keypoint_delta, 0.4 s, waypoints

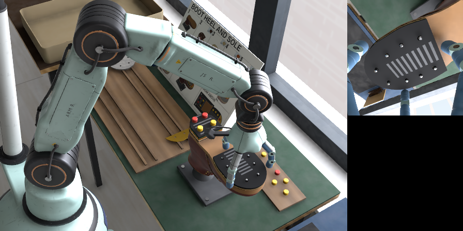R 181 914 717, 1 100 0, 50 -1 86, 125, tips 0 -72 147, 61 35 147, -60 35 147. Base. Camera 1947, 0 72 70, 100 -1 0

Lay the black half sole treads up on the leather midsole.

R498480503511501520489501481t500513500i490494500m508495500 B500500500
